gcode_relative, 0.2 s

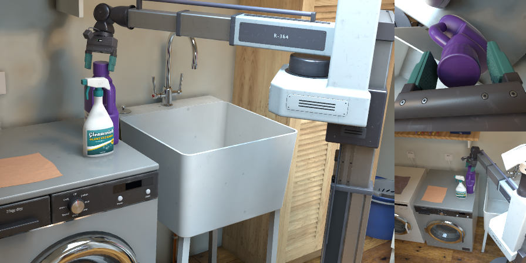R 775 -15 273, -2 32 -95, 100 9 1, 74. Base. Camera -58 1784 723, 24 -92 -32, -96 -27 5

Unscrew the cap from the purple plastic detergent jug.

G91 G1 X-0.1 Y-1.8 Z-0.9 A-1.1 B0.2 C-3.5 S73.7
